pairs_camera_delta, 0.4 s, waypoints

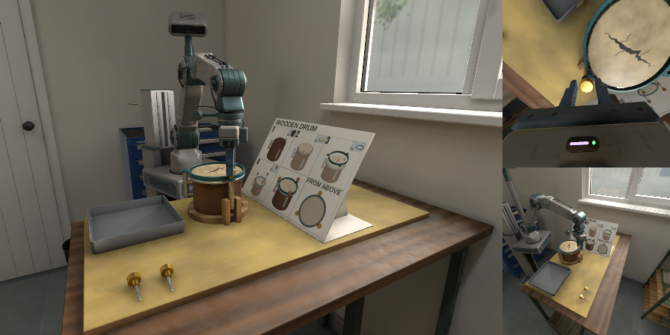R -56 4 784, -1 96 26, 1 -26 96, 34. Base. Camera 1252, 0 -96 -27

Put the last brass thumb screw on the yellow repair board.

position x=+0 y=+0 z=+0 rotation rx=-0.4 ry=+53.5 rz=+14.5 | base forward=+0 left=+0 turn_left=+0.0
